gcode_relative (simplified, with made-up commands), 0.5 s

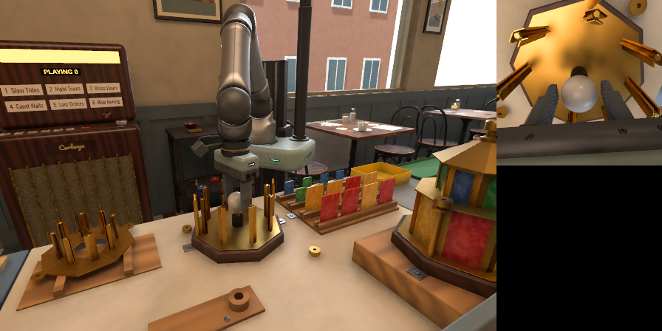R 576 195 85, 0 0 -100, -39 -92 0, 54. Base. Camera 1059 485 362, -84 -45 -32, -47 89 -2

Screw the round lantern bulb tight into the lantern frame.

G91 G1 X0.0 Y0.0 Z0.0 A0.0 B0.0 C0.1 S39.1
